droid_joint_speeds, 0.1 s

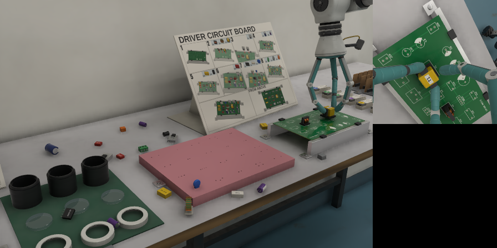R joints 76 105 -91 80 -83 86 62, 242 -680 71, -18 10 -98, -3 99 11, 29, tips 0 -24 199, 13 7 197, -21 13 200. Torso joints 347. Base. Camera 81 426 457, 46 -80 -38, -87 -50 0

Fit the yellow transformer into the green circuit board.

[0.00, 0.00, 0.00, 0.00, 0.00, 0.00, 0.00, 0.92, 0.000, 0.000, 0.000, 0.000, 0.000, 0.000, 0.000, 0.000, 0.000, 0.000, 0.000, 0.000, 0.00]
